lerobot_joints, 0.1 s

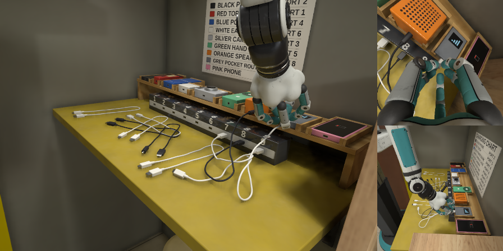R joints 42 61 104 113 32 -49, 569 -288 130, 63 9 -77, -13 -97 -22, 19, tips 0 -18 146, 16 -5 146, 10 14 146, -10 15 146, -17 -5 146. Torso joints 964. Base. Camera 28 -582 300, 62 71 -34, 77 -64 5
{"j1.pos": 41.7, "j2.pos": 61.3, "j3.pos": 104.3, "j4.pos": 113.4, "j5.pos": 32.3, "j6.pos": -49.0, "grip.pos": 12, "thumb_x.pos": 0.0, "thumb_y.pos": -17.6, "thumb_z.pos": 146.2, "index_x.pos": 16.5, "index_y.pos": -5.1, "index_z.pos": 146.1, "middle_x.pos": 10.4, "middle_y.pos": 13.9, "middle_z.pos": 146.1, "ring_x.pos": -10.3, "ring_y.pos": 14.6, "ring_z.pos": 146.2, "little_x.pos": -16.9, "little_y.pos": -5.4, "little_z.pos": 146.0, "t1.pos": 963.7, "forward.pos": 0.0, "left.pos": 0.0, "turn_left.pos": 0.0}

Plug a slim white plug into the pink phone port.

{"j1.pos": 42.5, "j2.pos": 58.3, "j3.pos": 108.5, "j4.pos": 116.3, "j5.pos": 32.5, "j6.pos": -52.3, "grip.pos": 15, "thumb_x.pos": 0.0, "thumb_y.pos": -21.3, "thumb_z.pos": 146.2, "index_x.pos": 20.1, "index_y.pos": -6.7, "index_z.pos": 146.1, "middle_x.pos": 12.5, "middle_y.pos": 17.0, "middle_z.pos": 146.1, "ring_x.pos": -11.8, "ring_y.pos": 16.3, "ring_z.pos": 146.2, "little_x.pos": -20.0, "little_y.pos": -6.9, "little_z.pos": 146.0, "t1.pos": 963.7, "forward.pos": -0.2, "left.pos": 0.1, "turn_left.pos": 0.0}
